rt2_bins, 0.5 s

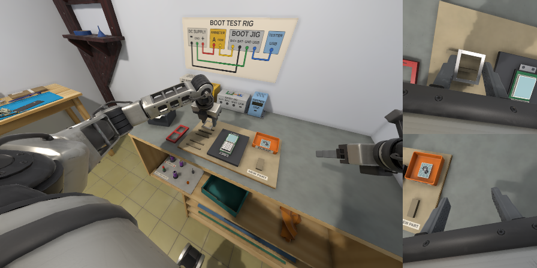R 546 -162 121, 57 31 -76, 47 -88 0, 70. L 560 276 65, 36 2 -93, 6 -100 0, 45. Base. Camera 112 44 436, 64 39 -66, 52 -85 0

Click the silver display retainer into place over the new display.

0 128 128 128 128 128 128 92 119 53 129 128 128 128 175 128 128 128
